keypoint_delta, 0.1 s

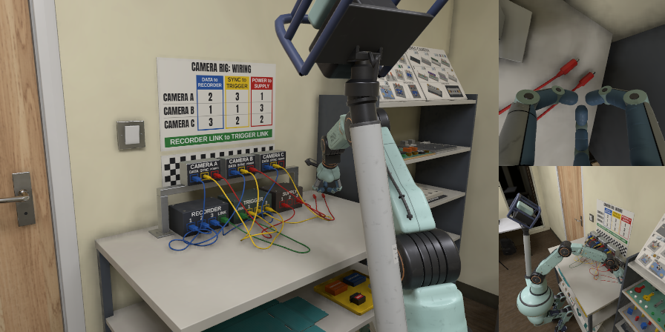R 316 401 1509, 4 83 56, 89 -28 36, 13, tips 0 -15 133, 12 7 132, -13 7 132. Base. Camera 1296, 0 20 98, 100 0 0

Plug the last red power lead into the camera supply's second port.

R503519518493501498501499502t500500500i500500500m500500500 B500500500
